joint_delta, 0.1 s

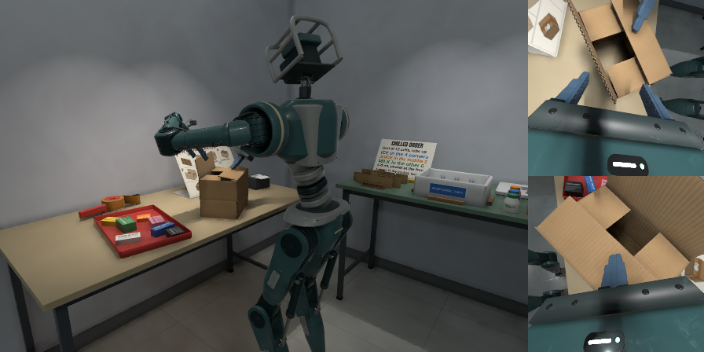R joints 53 44 -56 101 85 -60 -49, 506 -87 220, 22 67 -71, 97 -5 25, 0. L joints 80 34 -71 76 106 -79 127, 548 88 293, -3 -58 -81, -100 6 -1, 90. Torso joints 459. Base. Camera -631 980 552, 64 -73 -24, -75 -66 0

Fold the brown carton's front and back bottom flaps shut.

R497499497498499500498500 L481513487544490534520500 T501 B500500500
